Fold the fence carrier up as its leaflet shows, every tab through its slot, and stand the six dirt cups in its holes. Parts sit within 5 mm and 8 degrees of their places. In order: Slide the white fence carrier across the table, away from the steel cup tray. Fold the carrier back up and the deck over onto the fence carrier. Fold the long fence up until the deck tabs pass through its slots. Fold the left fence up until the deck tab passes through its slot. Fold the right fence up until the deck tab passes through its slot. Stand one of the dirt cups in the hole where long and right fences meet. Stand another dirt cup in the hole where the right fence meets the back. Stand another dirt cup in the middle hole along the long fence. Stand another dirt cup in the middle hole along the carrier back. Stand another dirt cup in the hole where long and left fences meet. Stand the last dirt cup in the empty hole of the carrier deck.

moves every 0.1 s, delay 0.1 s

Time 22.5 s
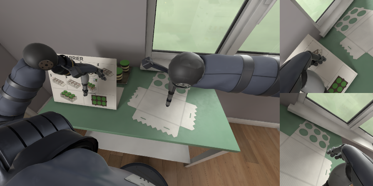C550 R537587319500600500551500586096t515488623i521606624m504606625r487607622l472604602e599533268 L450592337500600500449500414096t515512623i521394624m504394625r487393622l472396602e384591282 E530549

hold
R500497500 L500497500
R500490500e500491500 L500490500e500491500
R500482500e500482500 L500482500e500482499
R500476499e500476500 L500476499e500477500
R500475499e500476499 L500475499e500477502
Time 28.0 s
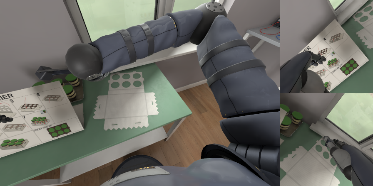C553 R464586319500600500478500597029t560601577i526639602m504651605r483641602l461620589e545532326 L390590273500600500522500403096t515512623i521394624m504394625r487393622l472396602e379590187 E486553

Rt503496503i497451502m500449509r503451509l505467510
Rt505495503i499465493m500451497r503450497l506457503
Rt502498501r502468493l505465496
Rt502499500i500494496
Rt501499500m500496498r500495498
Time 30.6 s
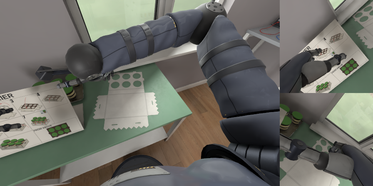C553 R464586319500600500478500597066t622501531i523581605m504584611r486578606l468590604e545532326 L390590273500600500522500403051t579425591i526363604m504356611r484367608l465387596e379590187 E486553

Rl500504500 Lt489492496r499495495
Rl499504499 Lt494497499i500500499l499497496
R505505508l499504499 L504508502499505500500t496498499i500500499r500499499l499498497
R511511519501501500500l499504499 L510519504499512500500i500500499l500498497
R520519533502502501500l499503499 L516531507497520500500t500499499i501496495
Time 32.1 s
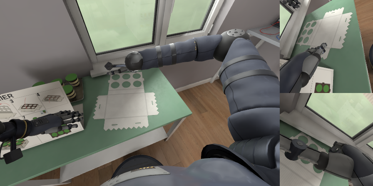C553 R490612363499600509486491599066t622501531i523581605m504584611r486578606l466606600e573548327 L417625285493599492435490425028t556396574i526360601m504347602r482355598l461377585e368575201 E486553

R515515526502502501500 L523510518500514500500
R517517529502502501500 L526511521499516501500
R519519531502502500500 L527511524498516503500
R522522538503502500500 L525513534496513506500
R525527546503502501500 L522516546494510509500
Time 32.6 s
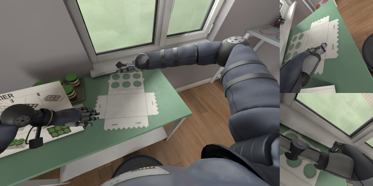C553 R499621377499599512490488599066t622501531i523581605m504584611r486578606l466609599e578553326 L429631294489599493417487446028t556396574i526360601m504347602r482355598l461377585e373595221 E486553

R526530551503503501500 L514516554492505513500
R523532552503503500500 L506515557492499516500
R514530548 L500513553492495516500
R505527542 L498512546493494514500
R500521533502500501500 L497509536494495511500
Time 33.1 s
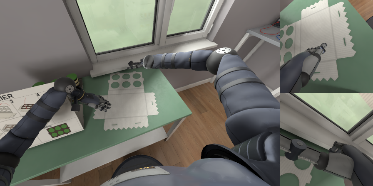C553 R511637402499599516494484599066t622501531i523581605m504584611r486578606l466609599e574563326 L435639321465591479421459455028t556396574i526360601m504347602r482355598l461377585e391604258 E486553

R498515523 L497506525496496507500
R498507512 L498503513499498504500
R498501504
L500500499501500500500
hold
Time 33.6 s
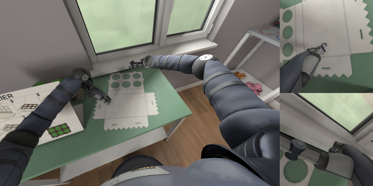C553 R511644414499599517494483598066t622501531i523581605m504584611r486578606l466609599e565569327 L434642332455585471429447454028t556396574i526360601m504347602r482355598l461377585e399601270 E486553

hold
hold
L499508500
L498516500500499500500
L498518500
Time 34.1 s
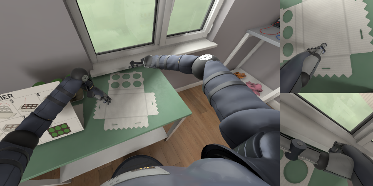C553 R511643414498598518494482598066t622501531i523581605m504584611r486578606l466609599e565569327 L434643332455585471429447453028t556396574i526360601m504347602r482355598l461377585e399602270 E486553

L499514500
R500500500 L500510499
L501512499499500500500
L505513499499500499500
R500503503499500499500 L511516497501500497500
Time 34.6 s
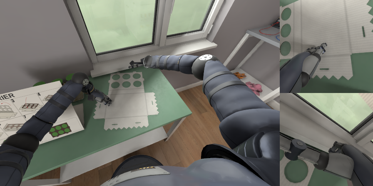C553 R511643414498598518494482598066t622501531i523581605m504584611r486578606l466609599e565569328 L433648334458587473428450451028t556396574i526360601m505347602r482355598l461377585e399604269 E486553

R499505504498501496500 L517518495503501494500
R499506505497501493500 L523521493505501491500m502502503
R499509504 L529524493507501487500
R500513502499500498500 L534525493508501485500
R501516500 L538526494509501485500i500497496m505504505
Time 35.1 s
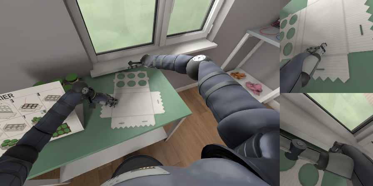C553 R511646415505599515494486599066t622501531i523581605m504584611r486578606l466609599e559570328 L444655332476596486421473445030t556396574i526359600m500343598r482355598l461377585e399611259 E486553

R500516501 L540526494509501484500m506506507
R500516501 L539526495509502485500i501498496m507506508
R500516500 L536525496509501486500i501498496m507506507
R500513501 L530523497507501490500i500498496m508506507
R500512500 L523519498504501493500i500499497m507506507
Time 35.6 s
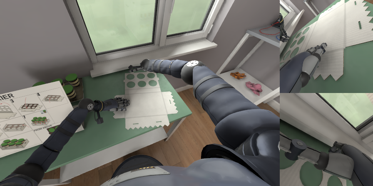C553 R511654415506599514494486599066t622501531i523581605m504584611r486578606l466609599e555575327 L465665331509599507418512444031t556396574i527357597m502344599r483355597l461377585e404621245 E486553

R500509501 L513516498i500499497r500501500
R501507501 L505513498i499503501m507507507
L502511497i499502500m507506506r499500500
R500503501 L502510497496502504500i499501498m507508507r499501501
L501510497i499499496m507506506
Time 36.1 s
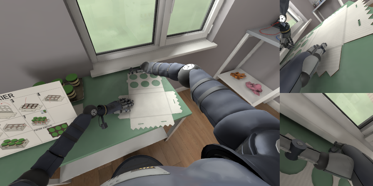C553 R511658415506599514494486599066t622501531i523581605m504584611r486578606l466609599e553578326 L471669331519597514420524445031t556396574i527356596m504345600r483354596l461377585e408624242 E486553

Lm507508507
Lm507509508
Li500501502m507509508r499502502
R498501504500499500500 Li500501504r499502503
R493503511500498500500 L501508497m507510510
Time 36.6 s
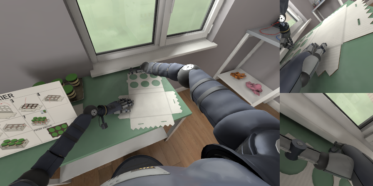C553 R511658415506599514494486599066t622501531i523581605m504584611r486578606l466609599e553578326 L471669331519597514420524445032t556396574i527355592m504343596r482353594l461377585e408624242 E486553

R492505511500497500500 Li500502504m507511511
R496506506 Li500502503m507511512r500505505
R500506501 Li500502503m507511513r500505506
R501505498 Li500502503m507512513r500505506
R501504496 Li500502504m507512513
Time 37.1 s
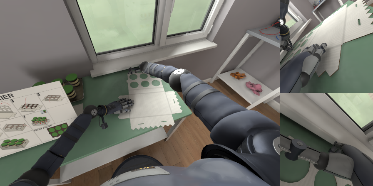C553 R509660418505599514490486599066t622501531i523581605m504584611r486578606l466609599e544582324 L471669331519597514420524445032t556396574i527355594m504344597r482354595l461377585e408624242 E486553

R501502493 Li500503504r500505506
R500502490 Li500504505m507512513
R500502489 Li500502503r500506506
R499501491 Li500503504m507513513
Li500502503m506513514
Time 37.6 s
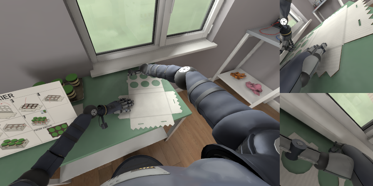C553 R509661414505599515491485598067t622501531i523581605m504585611r486578606l466609599e551580325 L471669332520597514420525445031t556396574i527356596m505345600r482355597l461377585e408624242 E486553

Li500503504
Lm506514514r500505506
Lm506513513
R499502499
R500501497 Lr500504505
R500499497 Li499502502r500504504
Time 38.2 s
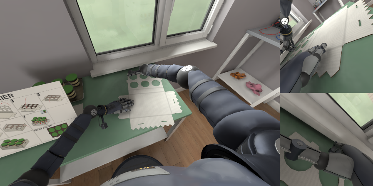C553 R508661413505599515491486599068t622501531i523581605m504588612r486578606l466609599e552579325 L471668332520597515420525445030t556396574i527356597m505346601r482356598l461377585e408624242 E486553

R499498499500500500500 Lr499503504
R499496500501500500500 Li499502501r499502502
R499494500502500500500 Lr499503503
R500492500503500500500 Li499503502m505513512r499504504
R500490500504500501500 Lr499503503
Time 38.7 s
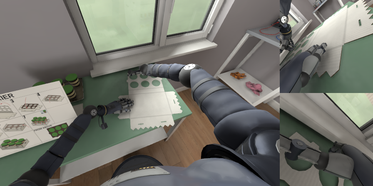C553 R508659412505598516491484598067t622501531i523581605m504586611r486578606l466609599e555578326 L471668332520597515420525445030t556396574i527357596m505345601r483355598l461377585e408624242 E486553

R500487499505500501500 Lr499504504
R501482497507500501500 Li500501501m505515514
R501478494509500501500
R502474491511500501500
R501473490512500501500e520484501 Lm504515514
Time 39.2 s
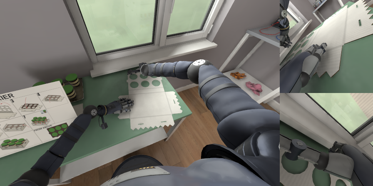C553 R509650411504596528491472596066t622501531i523581605m504584611r486578606l466609599e563573327 L471668332520597515420525445030t556396574i527357596m505346601r482355598l461377585e408624242 E486553

R499477488511500502500e508472504 Li500500501
R498481487509500502500e490454507 Lm504516515r500504503
R502479485507500501500e484446506 Li500501502e502499506
R505474482505500500500e495453501 Li500503503r500503503
R505475478e506466498 Lr500505505
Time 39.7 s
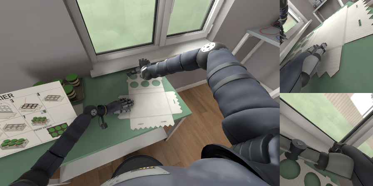C553 R509636404502589546492454588066t622501531i523581605m504584611r486578606l466609599e565555329 L471668332520597515420525445030t556396574i527356596m505346601r482356597l461377585e408624242 E486553

R505479478500501499500e512479497 Lr500504505
R502490489 Li500503504r500505505
R499507508 Lm504516515
R497521523498500500500 Lr500503504
R497526527497500500500 Li500502502r500504504
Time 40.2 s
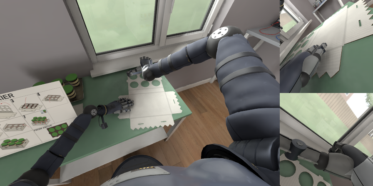C553 R510629398502587549492452587066t622501531i523581605m504584611r486578606l466609599e567547329 L471668332520597515420525445029t556396574i527357598m504346602r482357598l461377585e407624243 E486553

R497524528496500499500e489525502 Lr500503504e501499505
R499519530493500499500e494527500 Lm504516515r500502502
R500514527492500499500e492521500 Li500501502
R500507519495500500500 Lr500502502
R498503511498500500500
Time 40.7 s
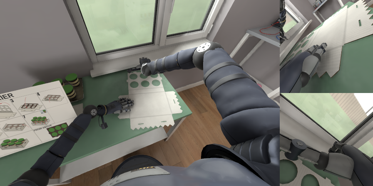C553 R509640412504592539492461592066t622501531i523581605m504584611r486578606l466609599e561559329 L471668332520597515420525445030t556396574i527357597m505346601r482356598l461377585e407624242 E486553

Li499504504r500502502
R500501502 Li499505505m504517516
Li500504504
Li500501501
Li500501500m504517515
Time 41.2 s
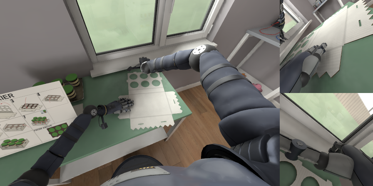C553 R509641414504593538491463592066t622501531i523581605m504584611r486578606l466609599e559560329 L471668332520597515420525445029t556396574i526357598m504346602r482356598l461377585e407624242 E486553

hold
R500501502
Li500501501
Li500500501
hold
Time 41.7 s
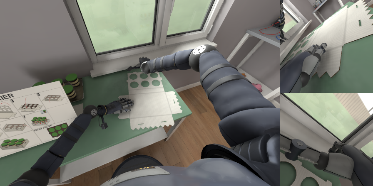C553 R509641415504592538492463592066t622501531i523581605m504584611r486578606l466609599e559560329 L471668332520597515420525445030t556396574i527357596m505346601r482356598l461377585e407624242 E486553

Li500501502
R503502500499500501500 Lm504518516
R513505496496500505500
R527508490492502511500e536501497 Li500501501
R539508480485506522500e560504490 Li500501500
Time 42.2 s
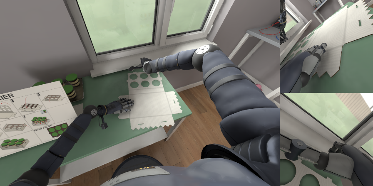C553 R513642413499594534494466594066t622501531i523581605m504584611r486578606l466609599e562560329 L471668332520597515420525446030t556396574i527356597m505346601r482356598l461377585e408624242 E486553

R543504472480510533500e573501481
R536493472480514540500e566498478 Li500501501
R524486474481518541500e553496477 Li500502502
R515480479481519541500e544498477
R512476484482520541500e537499478
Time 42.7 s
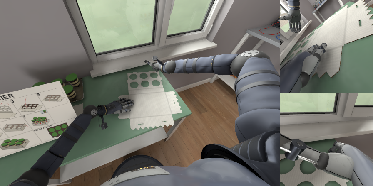C553 R527639398445583512528504596066t622501531i523581605m504584611r486578606l466609599e594560319 L471669332520597515420525445029t556396574i527357597m505346602r482356598l461377585e407624242 E486553

R510472490482521540500 Li500501501r500501502
R509468494482522539500 Lm503518516
R510468497482522539500
R511468500483522539500 Li501501502m503519516r500500501
R512468504483522539500
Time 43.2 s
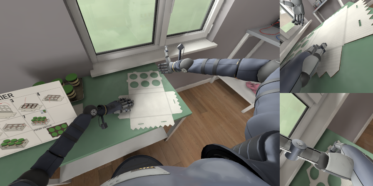C553 R532619394408530526539559571066t622501531i523581605m504584611r486578606l466609599e610559308 L471668332520597515420525445029t556396574i527357597m504346601r482355598l461377585e407624242 E486553

R513470506482521538500e513497488
R515471509482521538500e511495490 Lm504519517r500502502
R517473511482521539500e509498491 Lm503519517r500500501
R519477513481521539500 Li500501501
R520479514481521539500
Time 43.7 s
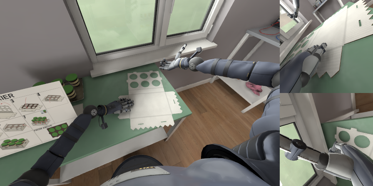C553 R541602400423480561503594535066t622501531i523581605m504584611r486578606l466609599e617559301 L471668332520597515420525445029t556396574i527357597m504347602r482355598l461377585e407624243 E486553

R522483515481521538500 Lr500500499
R521486516481520538500
R521490517481520539500 Lm504519517r500500501
R522496516481520539500
R520499517481520539500 Lr500501501
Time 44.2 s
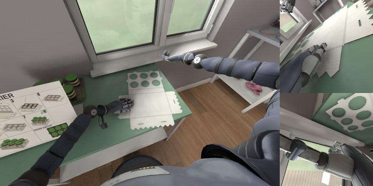C553 R555593409475469592444582513066t622501531i523581605m504584611r486578606l466609599e619560299 L471668332520597515420525445030t556396574i527357597m504346601r482355597l461377585e407624243 E486553

R518503517481520539500 Lm504520518
R515508516481520539500
R513512516481520539500
R509516515481520539500
R505519515481520538500
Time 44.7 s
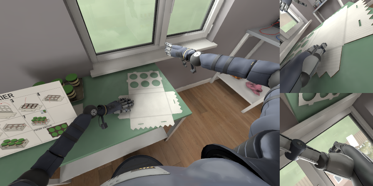C553 R565597417525503597407529523066t622501531i523581605m504584611r486578606l466609599e616561301 L471668332520597515420525445030t556396574i527357597m504346601r482355597l461377585e407624243 E486553

R500522514481521538500
R495526513481521538500
R488530512481522538500
R481533512481522538500 Lm504521518
R471537510480523537500e467511522
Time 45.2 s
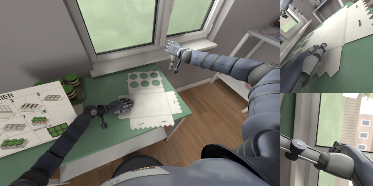C553 R563613423537558573422477558066t622501531i523581605m504584611r486578606l466609599e607565309 L471668332520597515420525445030t556396574i527357597m504346601r482355597l461377585e407624243 E486553

R463540508480524535500e460512524
R454540506481523530500
R449541503482520526500 Li500501501
R445540498484517521500
R443538495486515515500
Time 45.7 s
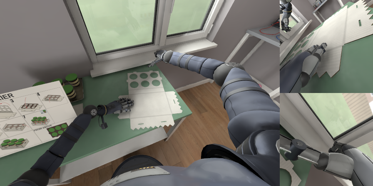C553 R540635424514593534470471591066t622501531i523581605m504584611r486578606l466609599e586573321 L471668332520597515420525445030t556396574i527357597m504346602r482355597l461377585e407624242 E486553

R442535492489512510500
R443533489491509506500
R453528489493506502500e449510500
R466523491496503500500 Lm503521518
R483519496
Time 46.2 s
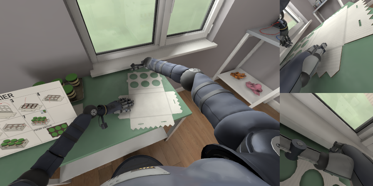C553 R512652419505599515491485599066t622501531i523581605m504584611r486578606l466609599e557582324 L471668332520597515420525446030t556396574i527357597m504346602r482355597l461377585e407624242 E486553

R495518499
R500511501
hold
R500501501
Li500500501
R501502501
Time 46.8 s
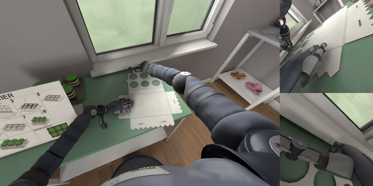C553 R509658418505599515491486599066t622501531i523581605m504584611r486578606l466609599e548585323 L471668332520597515420525446030t556396574i527357597m504346602r482355597l461377585e407624242 E486553

R501506500
R500509499 Li500503503
R500509498 Li500504504
R500505498 Li500503503
R501503495 Li500500499
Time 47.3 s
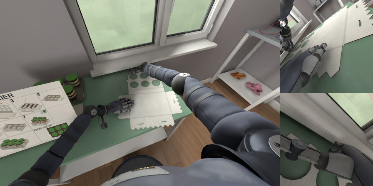C553 R509660417505599515491486599067t622501531i523581605m504585611r486578606l466609599e548586322 L471668332520597515420525446029t556396574i527357597m504347602r482355597l461377585e407624243 E486553

R501503491 Li500500499m504521518
R500503489
R499503489 Li500501501
R498503492 Li500500501
Rr501496498
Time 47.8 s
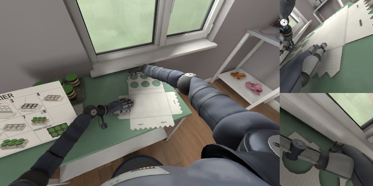C553 R509661413505599515491485598068t622501531i523583605m504585611r486582607l466609599e555587322 L471668331520597515420525446029t556396574i527357596m506347602r482355597l461377585e407624242 E486553

Ri500498500 Li500501501m501521518
Li500501501m500521518
hold
R500502497
R500501496 Lm500521518
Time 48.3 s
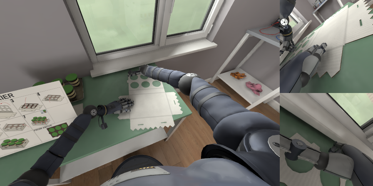C553 R509661413505599515491485598067t622501531i523581605m504586611r487578605l466609599e555587323 L471668332520597515420525446030t556396574i527357597m506347602r482355597l461377585e407624243 E486553

R500500497
R500498499500500500500 Lm499521518
R500496500501500500500
R500494500502500500500
R500491499504500500500
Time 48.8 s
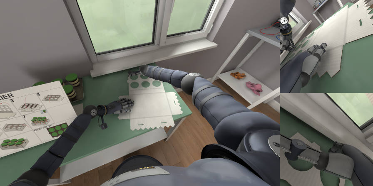C553 R509659411505599516491484598069t622501531i523581605m504589612r487578605l466609599e558586323 L471668331521597515420525446030t556396574i527357597m506347602r482355597l461377585e407624242 E486553

R500488499505500501500 Lm499521518
R500484497506500501500e516492502
R500480495508500501500 Lm498521518
R500476492510500501500
R501473488512500502500
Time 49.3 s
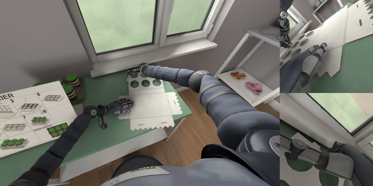C553 R509650410505596528491472596069t622501531i523581605m504590612r487578605l466609599e566584323 L471668331521597515420525446030t556396574i527357597m505347602r482355597l461377585e407624242 E486553

R501471484513500502500
R502471481514500501500
R502473477514500501500
R502476475514500502500e522500493
R502481475512500502500
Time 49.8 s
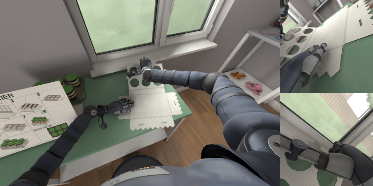C553 R510634402502586551492449586070t622501531i523581605m504592613r487578605l466609599e579583320 L471668331521597515419525446030t556396574i527357597m505347602r482355597l461377585e407624242 E486553

R502488479509500501500 Lm498522518
R500502496501500500500
R498515514492500499500
R497522524488500499500 Lm498521518
R497523527487500499500
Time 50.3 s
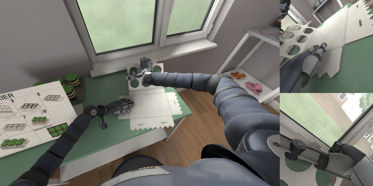C553 R510632400502584554492446584069t622501531i523581605m504590612r487578605l466609599e582584319 L471668331520597515419525447029t556396574i527357597m504347602r482355598l461377585e407624243 E486553

R498521530487500498500e475494510
R498520534487500498500e470492510
R498525532487500499500e465496509 Lm499521518
R498534525486500499500
R499534515488500499500
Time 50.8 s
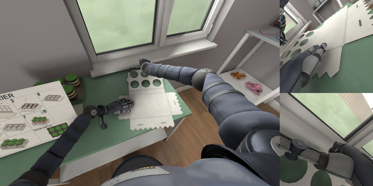C553 R509645414504595532491468594066t622501531i523581605m504584611r487578605l466609599e568582324 L472668331520597515419525447029t556396574i527357597m504347602r482355597l461377585e407624243 E486553

R499528507490500499500
R500517503
hold
hold
hold
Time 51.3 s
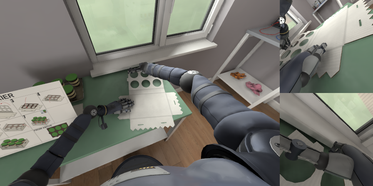C553 R509655416505598521491479597066t622501531i523581605m504584611r487578605l466609599e556584324 L471668331520597515419525447029t556396574i527357597m504347602r482355597l461377585e407624243 E486553

R504503499495500504500
R507505495492501506500
R507503488492501504500
R502498482494500502500
R501488484495500500500 Lm499520518
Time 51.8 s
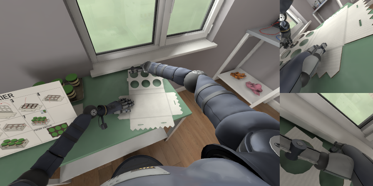C553 R511655412499599512493488599066t622501531i523581605m504584611r487578605l466609599e561584324 L471668331520597515419525447029t556396574i527357597m504347602r482355597l461377585e407624242 E486553

R501477488495500500500 Li501500500
R502462484493500499500e522475505
R503452475491500499500e527470504
R503451465e532474500
R504457458497500500500e535480495
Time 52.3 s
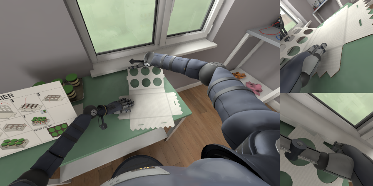C553 R512637400500600502493498600066t622501531i523581605m504584611r487579605l466609599e573575325 L471668331521597515419525447030t556396574i527356596m505346602r482355597l461377585e407624242 E486553

R505467454e532485493 Li500501501
R504476453l499503498e528487492
R504484453l498504496 Lm498520518
R504490453l498504496
R504495454l498502498 Lm498520517
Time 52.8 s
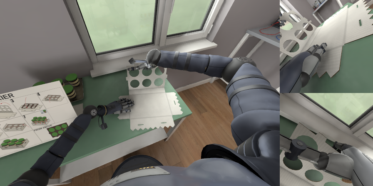C553 R514622375500600501493499600067t622501531i523581605m504584611r487579605l465612596e590567321 L471668331521597515419525447030t556396574i527356597m504346602r482355597l461377585e407624242 E486553

R504498456l500499501
R504497459l501497503 Lm499519517
R504494462e510496495 Lm499520517
R503495464e509497496 Li500500501
R503498465e506499497
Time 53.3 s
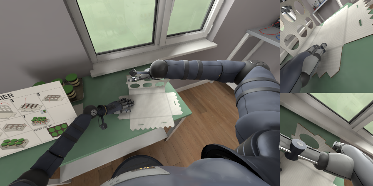C553 R515619352500600501493499600067t622501531i523581605m504584611r487579605l465611597e598567316 L471668331521597515419525447030t556396574i527356597m504346602r482355597l461377585e407624242 E486553

R503502466 Li499501501
R504505468499499500500 Li499503503
R506511467498492499500
R508516465496485499500 Li500500501
R509520467495480499500
